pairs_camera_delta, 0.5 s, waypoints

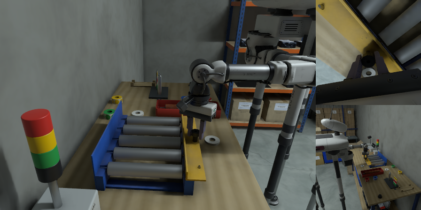R 130 100 770, -1 91 41, -85 -22 48, 31. Base. Camera 500, 1 -91 -42

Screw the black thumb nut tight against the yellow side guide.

position x=+1 y=+0 z=+0 rotation rx=-0.1 ry=+24.4 rz=+11.4 grip=-30 | base forward=+0 left=+0 turn_left=+0.0
